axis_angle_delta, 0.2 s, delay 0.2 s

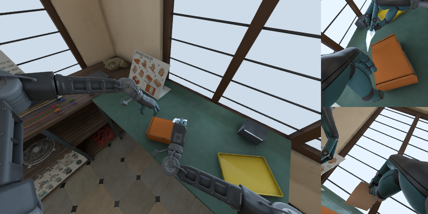R 552 87 177, 86 13 -49, 48 7 87, 0, tips 15 40 124, 21 49 125, 4 52 124, -12 48 121. L 542 273 155, -3 6 -100, -43 90 7, 50, tips 15 -15 125, 21 -79 125, 4 -80 125, -12 -80 122. Base. Camera 229 35 677, 58 29 -76, 45 -89 0

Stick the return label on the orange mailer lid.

right position: -1.7 4.6 -0.3; rotation: 0.08 -0.19 0.98 2.8; thumb: 0.2 1.3 -0.4; index: -0.1 -0.4 -0.2; middle: 0.0 -0.4 -0.2; ring: 0.0 0.0 0.0
left rotation: -0.94 -0.35 0.07 0.1; gripper: 5.0; thumb: 0.0 0.0 0.0; index: 0.0 -0.1 0.0; middle: 0.0 0.0 0.0; ring: 0.0 0.0 0.0
base: 0.0 0.0 0.0
